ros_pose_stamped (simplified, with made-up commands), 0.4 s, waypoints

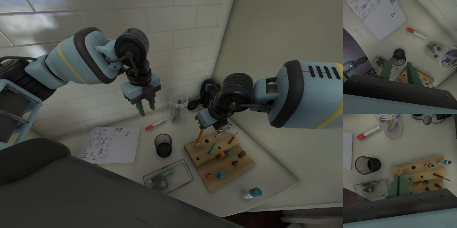R 478 -9 199, 18 18 -97, 70 -72 -1, 4. L 436 207 265, -1 0 -100, 90 -44 -1, 36. Base. Head 19 48. Camera 184 26 570, 63 22 -74, 32 -95 0
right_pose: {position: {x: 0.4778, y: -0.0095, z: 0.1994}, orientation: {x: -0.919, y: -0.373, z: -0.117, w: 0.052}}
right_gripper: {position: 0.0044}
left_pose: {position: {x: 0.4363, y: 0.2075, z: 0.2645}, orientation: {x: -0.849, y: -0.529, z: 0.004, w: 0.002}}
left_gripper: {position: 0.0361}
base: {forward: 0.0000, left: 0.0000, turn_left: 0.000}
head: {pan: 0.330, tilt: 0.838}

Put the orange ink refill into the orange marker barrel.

right_pose: {position: {x: 0.4778, y: -0.0095, z: 0.1658}, orientation: {x: -0.919, y: -0.373, z: -0.117, w: 0.052}}
right_gripper: {position: 0.0000}
base: {forward: -0.0006, left: 0.0004, turn_left: 0.000}
head: {pan: 0.327, tilt: 0.837}
